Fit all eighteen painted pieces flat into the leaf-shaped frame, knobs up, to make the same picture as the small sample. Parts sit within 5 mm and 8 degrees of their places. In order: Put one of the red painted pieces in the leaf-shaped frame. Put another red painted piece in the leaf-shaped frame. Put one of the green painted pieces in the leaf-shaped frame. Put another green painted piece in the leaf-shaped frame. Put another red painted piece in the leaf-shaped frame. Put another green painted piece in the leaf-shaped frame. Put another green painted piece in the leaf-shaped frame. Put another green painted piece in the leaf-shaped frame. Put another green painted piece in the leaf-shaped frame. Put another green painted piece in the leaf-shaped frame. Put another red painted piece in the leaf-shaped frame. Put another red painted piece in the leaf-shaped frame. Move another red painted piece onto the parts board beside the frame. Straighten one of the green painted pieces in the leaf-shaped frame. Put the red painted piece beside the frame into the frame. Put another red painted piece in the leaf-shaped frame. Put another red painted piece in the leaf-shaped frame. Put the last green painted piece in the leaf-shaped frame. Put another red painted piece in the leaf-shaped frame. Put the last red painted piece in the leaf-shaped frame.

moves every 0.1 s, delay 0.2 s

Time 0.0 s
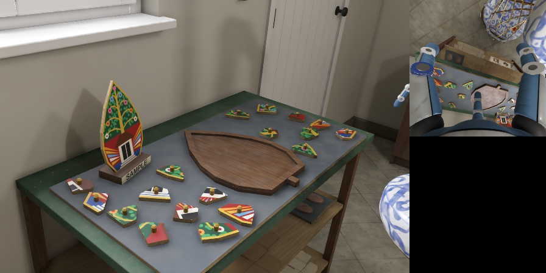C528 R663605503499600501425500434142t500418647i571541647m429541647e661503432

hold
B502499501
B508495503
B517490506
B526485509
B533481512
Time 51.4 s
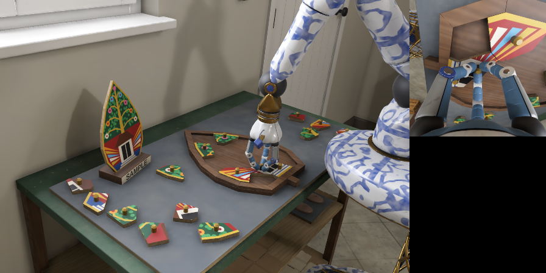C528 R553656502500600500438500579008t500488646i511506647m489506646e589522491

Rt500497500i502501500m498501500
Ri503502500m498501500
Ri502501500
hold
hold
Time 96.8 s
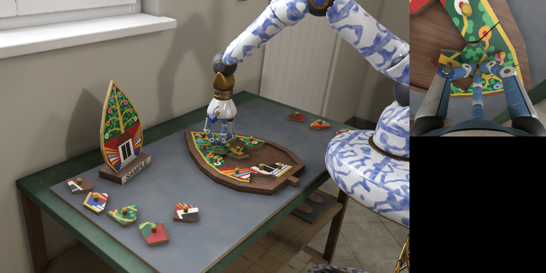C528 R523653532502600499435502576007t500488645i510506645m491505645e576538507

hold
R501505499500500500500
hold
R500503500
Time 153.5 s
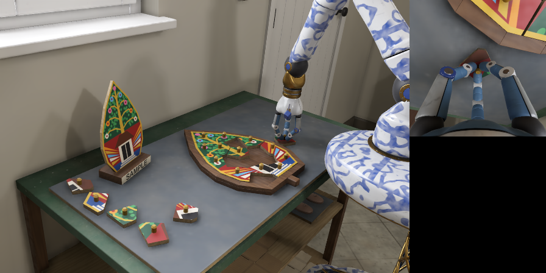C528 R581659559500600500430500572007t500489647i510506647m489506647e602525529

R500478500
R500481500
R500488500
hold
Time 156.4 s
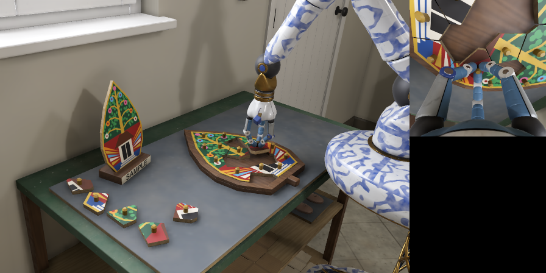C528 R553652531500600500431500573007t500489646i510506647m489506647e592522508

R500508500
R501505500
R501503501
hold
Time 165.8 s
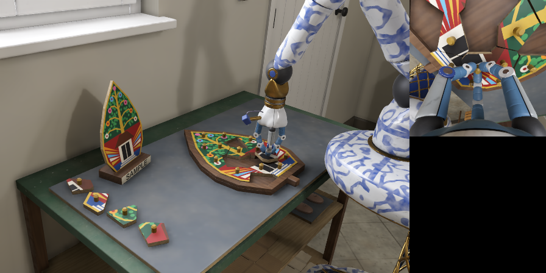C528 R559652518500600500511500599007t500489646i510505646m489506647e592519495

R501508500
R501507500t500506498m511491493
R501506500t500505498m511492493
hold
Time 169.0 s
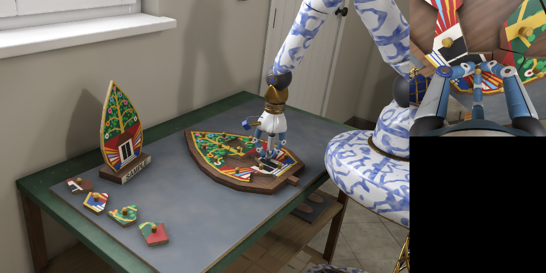C528 R560656518500600500511500599013t500486646i512507646m487508647e590522496

R500484500
R499476500
R495477495
R489487487
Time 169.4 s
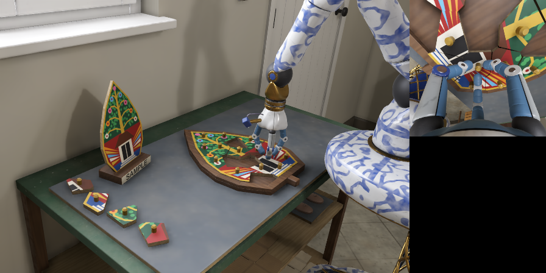C528 R560653518500600500511500599025t500480646i518510646m482510647e592520495

R479496476499499501500i498499499m502499499
R469499465499498501500t500504499i494496498m506496498
R463500457499497501500t500499500i500499500m501499500
R460501453498497502500t500503499i497498498m504498498
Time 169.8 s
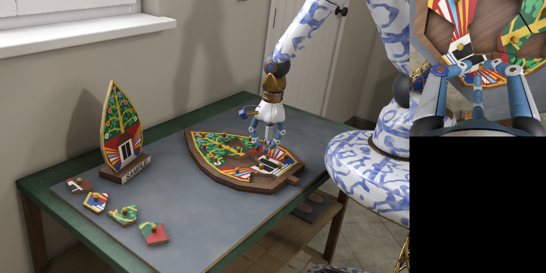C528 R554646512499600500510501599026t500479646i518511646m482511646e595517490

R460501453498498502500t500499501i502501501m498501501
R460500453498498502500t500502500i498499500m502499500
R459500453498497503500t500504499i494497498m506497498
R460500453498497503500t500500501i501501501m498501501
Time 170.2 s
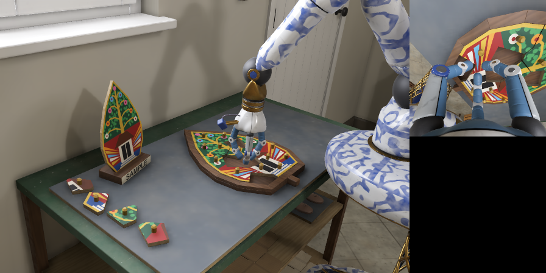C528 R537646493498600498506502600019t500481646i515509645m485508645e589522481

R460501453498497503500t500498501
R460501453498497503500
R459501454
R459500454499498502500
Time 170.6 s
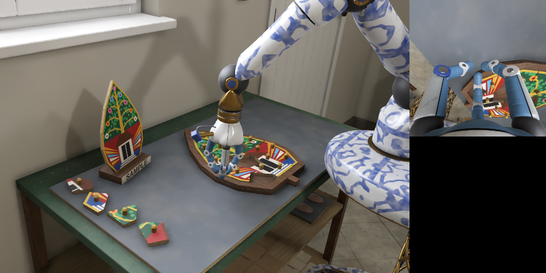C528 R520646473495600495502505600019t500482646i515509646m485509646e582530472

R459500453498497503500
R460501454498497503500
R460501456498497503500
R461502457498498503500
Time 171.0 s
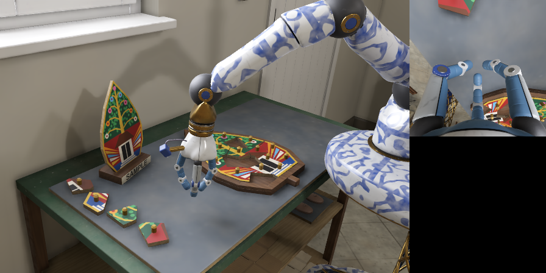C528 R502646453493600494498506600023t500480647i516510646m483510647e575543463

R469505465498498503500
R479510476
R488511488
R494509496
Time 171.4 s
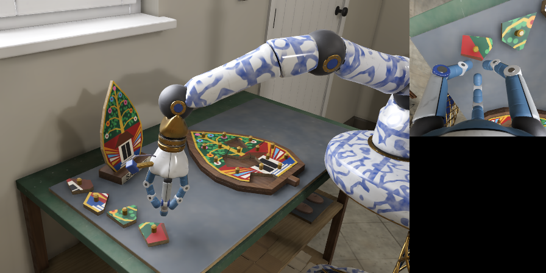C528 R486647435491599492494508600023t500480647i516510646m483510647e567562458

R498505500
hold
hold
hold
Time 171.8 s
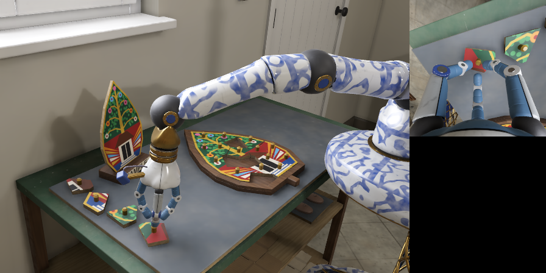C528 R483651431490599491494508599023t500480647i516510646m483510647e565571458

R500502500
R499506500
R499512499
R499516499t500503500i498499500m503499500
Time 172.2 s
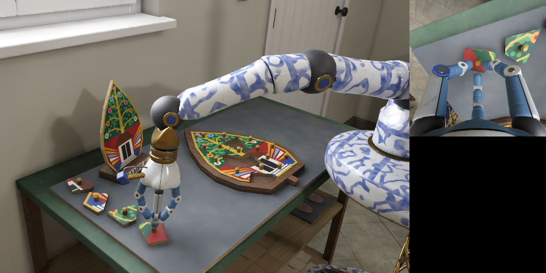C528 R482651431490599491494508599023t500480647i516510646m483510647e565571458

R499513499t500505500i496498500m504497500
R499508500t500505500m505497500
R499503500t500505500i496497500m505497500
Rt500505500i496497500m505497500
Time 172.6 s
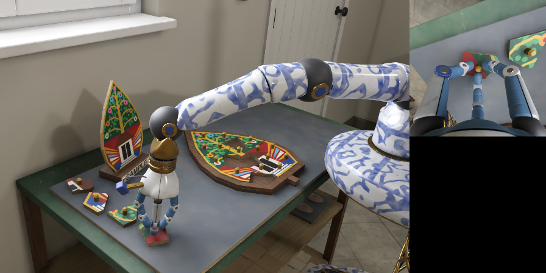C528 R482657431490599491494508599017t500484647i514509647m486508647e564575458

Rt500505500i496497500m505497500
Rt500501499i498499499m502499499
Rt500504497i494497496m506497496
Rt500507496i490495494m510494494
R500496500t500509495i489494493m511494493
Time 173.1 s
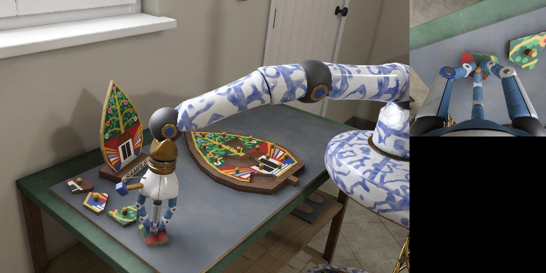C528 R482657431490599491494508599010t500487647i512507648m489506648e564576458

R500491500t500508496i490494494
R500483500
R500478500
R500481500i490495495
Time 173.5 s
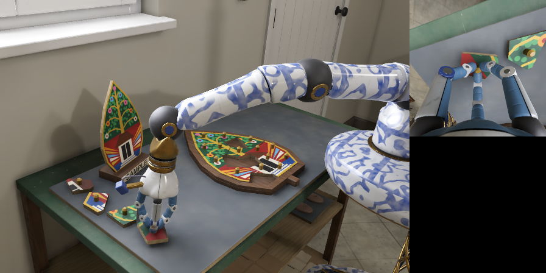C528 R482656431490599491494508599007t500489646i511506646m490506646e564575458

R500488500
R500494500
hold
hold
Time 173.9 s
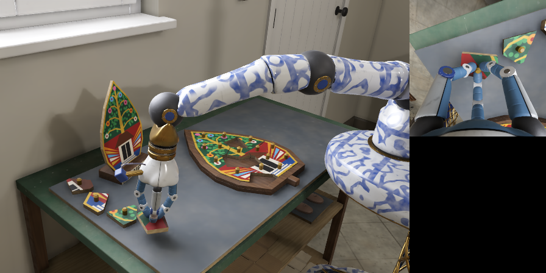C528 R482649431490599491494508599007t500489646i511506646m490506646e565571458

hold
R503498504
R506495510500501500500
R514490523500502499500
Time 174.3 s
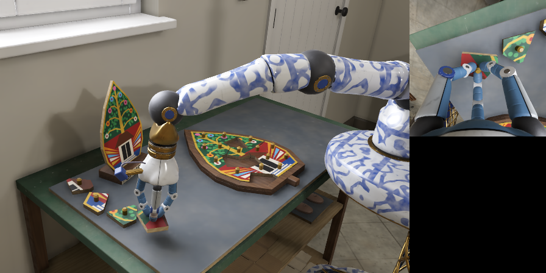C528 R482648431490599491494508599007t500489646i511506646m490506646e565571458

R522489536501504498500
R528491546501505498500
R531495551502505498500e516458513
R532497553502505497500e515465514
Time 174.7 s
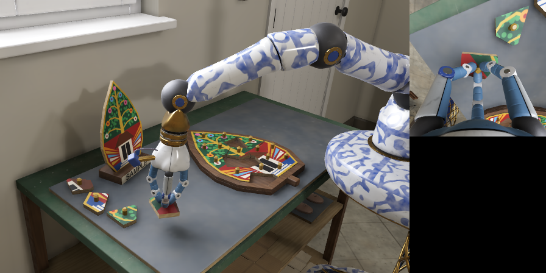C528 R489645443491599492498508600007t500489646i511506646m490506646e568557460

R532498553502506497500
R532499554502506497500
R532500553502505497500
R532499553502505497500
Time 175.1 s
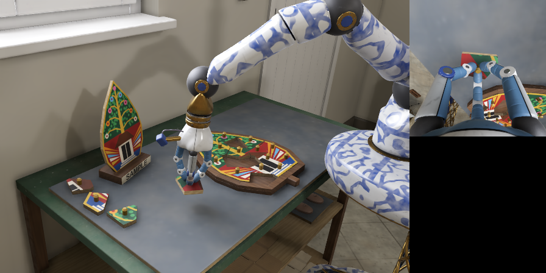C528 R503644465493600494507506600007t500489646i511506646m490506646e575540467

R532499553502506498500
R531499553502506498500
R531499553502506497500
R530500551502505497500
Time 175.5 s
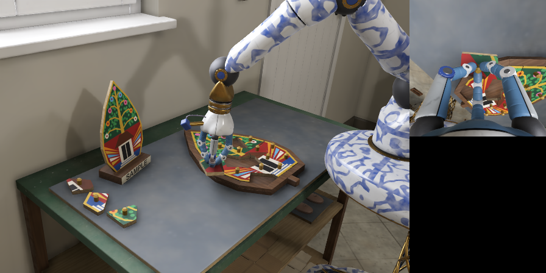C528 R518644488495600497515504599007t500489646i511506646m490506646e581531476

R527503546501505498500
R520510533501504498500
R512516520
R506515509
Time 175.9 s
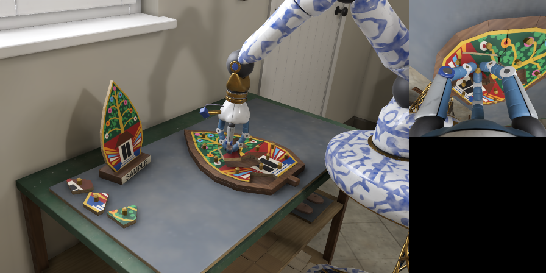C528 R530645509497600499523502597007t500489646i511506646m490506646e584526485

R502511503
hold
R500501500
R500500500
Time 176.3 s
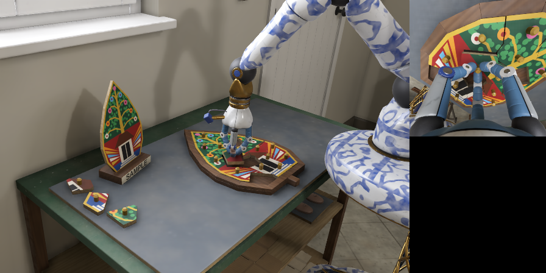C528 R532651512499600499523501597007t500489646i511506646m490506646e582528488

hold
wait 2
R500500500
R500502500
R500505500
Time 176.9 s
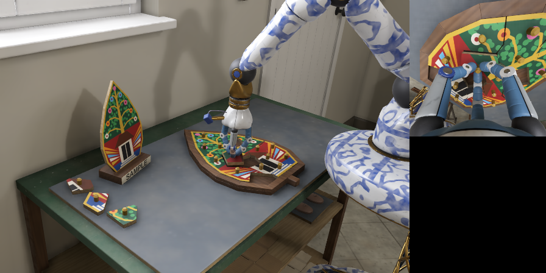C528 R532651512498600500523501597007t500489646i511506646m490506646e581529488

R500507500
R501508500
R501508500500501500500
R500506499
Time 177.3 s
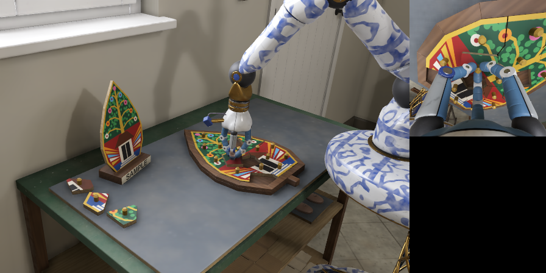C528 R532654512498600500523501597007t500489646i510506646m490506646e580530489

R499503500
hold
hold
Rt500505498i492495496m508495496
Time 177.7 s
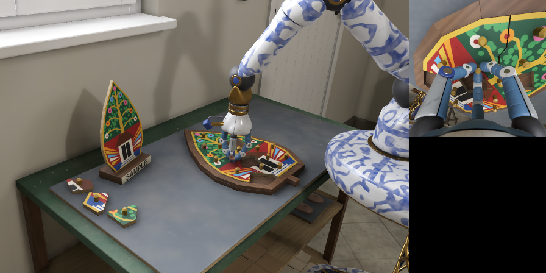C528 R532656512499600500524501597007t500489646i510506646m490506646e579531489

Rt500502500i497498499m503498499
Rt500499500i501500500m499500500
Ri501501500m499501500
R500500500t500498499i502501499m499501499
Ri502501500m498501500
Rt500498500
Rt500499500m499501500
R500499500t500497501i502501500m497502500
R500495500t500493501i505503500m495503500
R500490500m495503500
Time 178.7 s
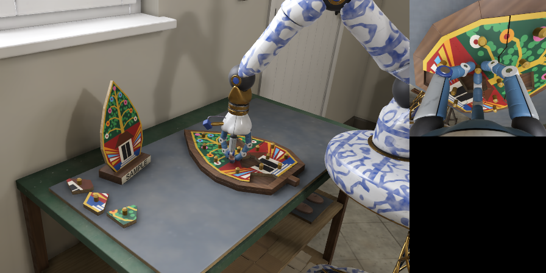C528 R532656512498600500524501597014t500486646i513508646m487508646e579531489

R500481500
R500475502500499500500
R502481509500495500500
R505491518500491500500t500502500i499499500m501499500
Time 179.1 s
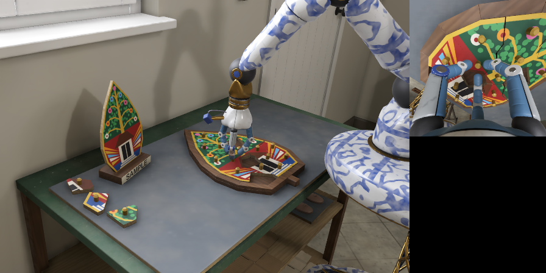C528 R532650512498600500524501597026t500479647i518510646m482511646e581529488

R509497533500483499500t500504499i496498499m504498499
R513499545500477499500t500501500i499499500m501499500
R514500549500475499500t500503499i497498499m503498499
R513500546500476499500t500499501i501500501m499500501
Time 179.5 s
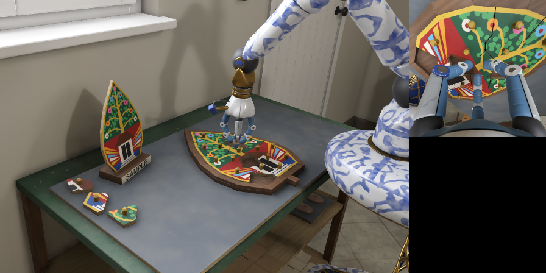C528 R535646523499600500505500600022t500481646i516509646m484510646e585526493

R509500533500482499500
R505499519500489500500i501501501
R502499508t500499500
hold
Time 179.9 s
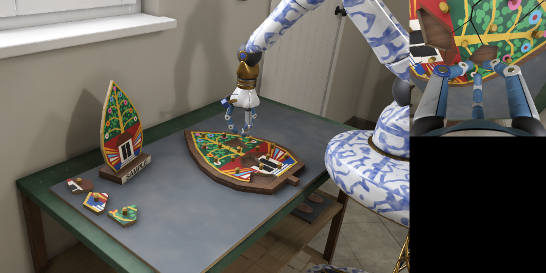C528 R540646540500600499475501597022t500481647i517509647m483509647e586526506

hold
R500500500
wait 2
B500501500
B500505500
B500510500
B499516500
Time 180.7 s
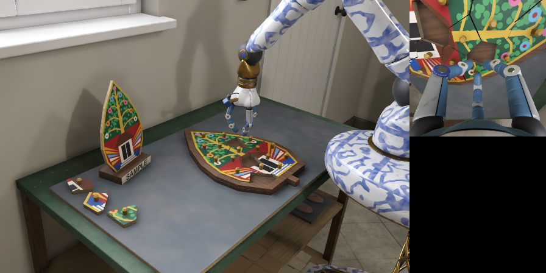C528 R541646541500600500473500596023t500480647i516510647m483509647e587526507

B499521500
B499526500
B500530500
B500535500
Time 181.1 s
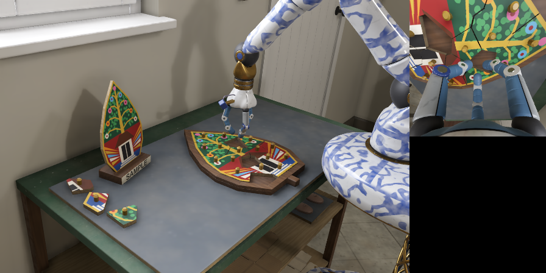C528 R537646536500600500473500596023t500480647i516510647m483509647e583526502

B499539500
B499542500
B499545500
B499548500
